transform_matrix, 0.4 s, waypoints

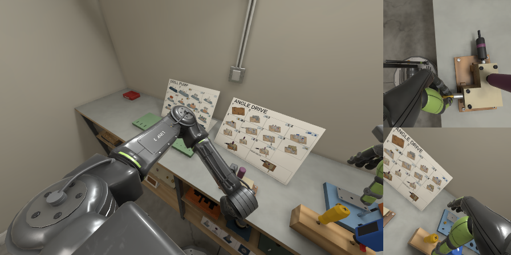R 456 -193 314, 0 0 -100, 100 0 0, 96, tips 15 -12 123, 21 106 124, 4 106 125, -13 107 122, -28 104 102. L 367 6 29, 53 -48 -70, 26 -69 67, 0, tips 12 -39 123, 16 -54 126, 7 -45 63, -10 -43 56, -22 -42 51. Base. Head 36 40. Camera 90 48 608, 62 45 -64, 58 -81 0
right matrix: 0.001 1.000 -0.002 0.456 1.000 -0.001 0.001 -0.193 0.001 -0.002 -1.000 0.314; gripper: 0.096; thumb: 0.015 -0.012 0.123; index: 0.021 0.106 0.124; middle: 0.004 0.106 0.125; ring: -0.013 0.107 0.122; little: -0.028 0.104 0.102
left matrix: 0.803 0.265 0.533 0.367 0.545 -0.689 -0.478 0.006 0.241 0.674 -0.698 0.029; gripper: 0.000; thumb: 0.012 -0.039 0.123; index: 0.016 -0.054 0.126; middle: 0.007 -0.045 0.063; ring: -0.010 -0.043 0.056; little: -0.022 -0.042 0.051
base: 0.000 0.000 0.000
head: 0.620 0.697

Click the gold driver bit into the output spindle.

right matrix: 0.001 1.000 -0.003 0.457 1.000 -0.001 0.001 -0.193 0.001 -0.003 -1.000 0.314
left matrix: 0.796 0.286 0.534 0.373 0.561 -0.681 -0.471 0.006 0.229 0.674 -0.703 0.029; thumb: 0.022 -0.059 0.115; index: 0.021 -0.031 0.115; middle: 0.006 -0.044 0.063; ring: -0.011 -0.042 0.056; little: -0.021 -0.041 0.052
base: 0.000 0.000 0.001
head: 0.622 0.697
